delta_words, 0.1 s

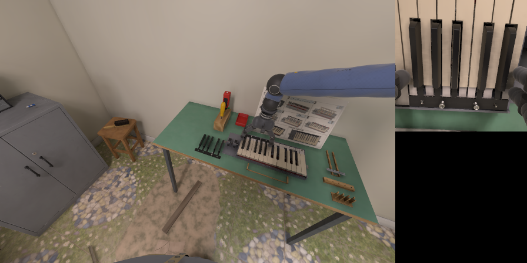R 347 647 606, -1 100 1, -91 -1 41, 137, tips 0 -80 177, 15 79 178, -15 79 178. Base. Camera 703, -1 69 73, 100 1 0

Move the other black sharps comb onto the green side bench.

R down 5 tipaway 0 open 1t500500500i500500500m500500500 B500500500
